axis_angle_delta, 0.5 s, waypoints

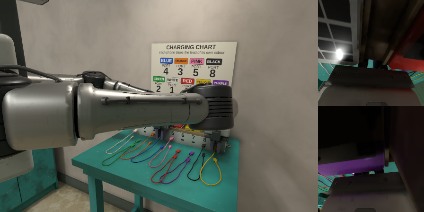R 690 -293 34, 3 1 -100, 28 -96 0, 15. L 619 -43 34, 3 1 -100, 28 -96 -1, 15. Base. Camera 16 -554 383, 73 64 -24, 66 -75 3

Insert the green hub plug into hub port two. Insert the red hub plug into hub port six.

right position: 0.2 0.0 0.1; rotation: -0.01 -0.99 0.14 0.2; gripper: 3.0
left position: 0.2 0.0 0.0; gripper: 3.0
base: 0.0 0.0 0.0
